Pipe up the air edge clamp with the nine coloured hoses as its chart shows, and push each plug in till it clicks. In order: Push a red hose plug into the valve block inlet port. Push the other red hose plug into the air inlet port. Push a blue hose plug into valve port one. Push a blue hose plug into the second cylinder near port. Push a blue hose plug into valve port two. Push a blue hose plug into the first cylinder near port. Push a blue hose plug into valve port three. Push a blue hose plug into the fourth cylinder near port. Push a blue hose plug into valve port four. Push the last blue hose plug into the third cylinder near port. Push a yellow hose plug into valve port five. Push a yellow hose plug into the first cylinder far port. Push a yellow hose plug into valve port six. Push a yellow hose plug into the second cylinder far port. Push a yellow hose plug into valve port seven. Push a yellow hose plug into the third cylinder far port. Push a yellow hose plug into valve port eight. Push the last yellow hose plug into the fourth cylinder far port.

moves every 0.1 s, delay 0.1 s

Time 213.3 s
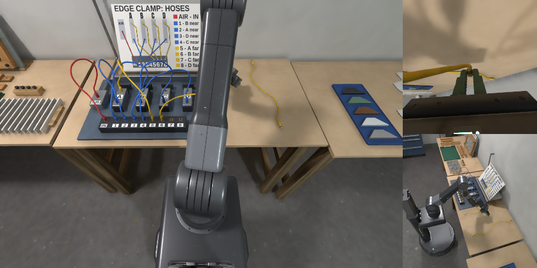C555 R546656443551575543435501576012e510540366 E500555

R497466496494499506500
R497469496494500506500
R497470495494500506500
R497468495493500506500
R497464495491499507500
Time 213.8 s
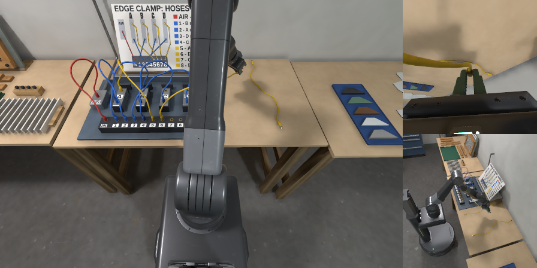C555 R545639441541584535434501575012e505529355 E500555

R495457493489499509500
R491452492488499511500
R483450493487499513500
R474453493486498514500
R464458493486498514500
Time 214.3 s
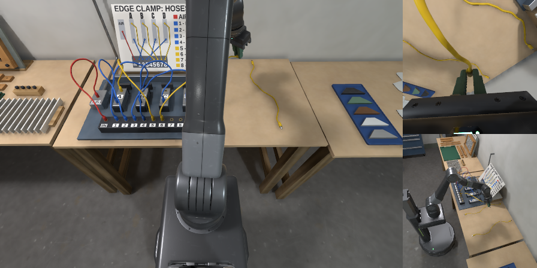C555 R537616438523596518431503572012e503522346 E500555

R456464493486498513500
R450472494486499512500
R447479495487499512500
R444485496488499512500
R443489496489499511500
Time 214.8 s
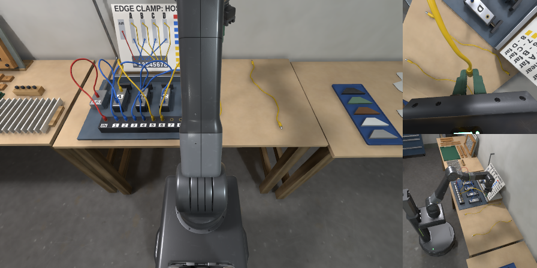C555 R507602436498600494428503569012e497524349 E500555

R443494496489499509500
R443496497490499509500
R443499497491500509500
R443500497491500508500
R443502497491500508500
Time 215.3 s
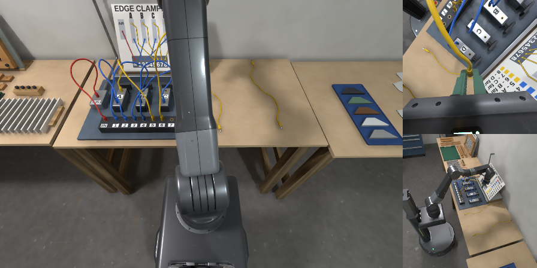C555 R477600434483596477426503567012e488529355 E500555

R443504497491499509500
R443507496491499509500
R444511496490499509500
R446516496490500510500
R449521496490500510500
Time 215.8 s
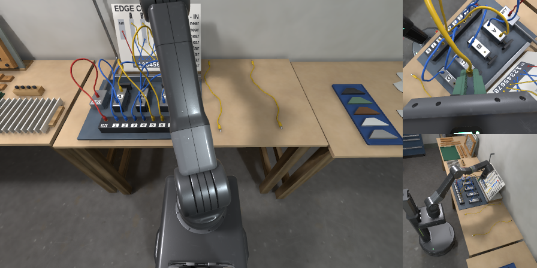C555 R447606433468586460424502565012e478539363 E500555

R456528495491499509500
R462537495491499509500
R473545494492500508500
R482550493493500507500
R488551493495500506500
